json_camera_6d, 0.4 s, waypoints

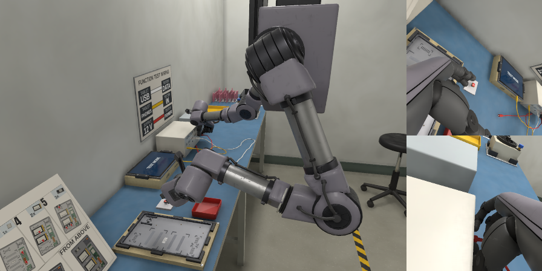R -10 0 1700, -19 89 42, 54 -26 80, 8, tips 15 30 108, 22 63 110, 5 44 71, -11 41 63, -27 39 57. L -69 139 927, 24 -12 96, 80 -53 -27, 96, tips 15 12 123, 26 -105 124, 5 -106 125, -16 -106 122, -40 -102 103. Base. Camera 1440, -3 -94 -35
{"right": {"position": [-0.010, 0.000, 1.700], "rotation": [-0.818, -0.381, 0.432, 0.542, -0.257, 0.800], "gripper": 0.008, "thumb": [0.015, 0.030, 0.108], "index": [0.022, 0.063, 0.110], "middle": [0.005, 0.044, 0.071], "ring": [-0.011, 0.041, 0.063], "little": [-0.027, 0.039, 0.057]}, "left": {"position": [-0.069, 0.139, 0.927], "rotation": [-0.542, -0.840, 0.029, 0.804, -0.529, -0.271], "gripper": 0.096, "thumb": [0.015, 0.012, 0.123], "index": [0.026, -0.105, 0.124], "middle": [0.005, -0.106, 0.125], "ring": [-0.016, -0.106, 0.122], "little": [-0.040, -0.102, 0.103]}, "base": [0.000, 0.000, 0.000]}

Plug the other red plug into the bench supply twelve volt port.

{"right": {"position": [0.031, -0.024, 1.676], "rotation": [-0.821, -0.384, 0.423, 0.534, -0.256, 0.806], "gripper": 0.021, "thumb": [0.016, 0.020, 0.109], "index": [0.023, 0.073, 0.109], "middle": [0.005, 0.044, 0.073], "ring": [-0.012, 0.040, 0.066], "little": [-0.027, 0.038, 0.059]}, "left": {"position": [-0.068, 0.139, 0.926], "rotation": [-0.541, -0.840, 0.032, 0.805, -0.528, -0.271], "gripper": 0.096, "thumb": [0.015, 0.012, 0.123], "index": [0.026, -0.105, 0.124], "middle": [0.005, -0.106, 0.125], "ring": [-0.016, -0.106, 0.122], "little": [-0.040, -0.102, 0.103]}, "base": [0.000, 0.001, 0.000]}
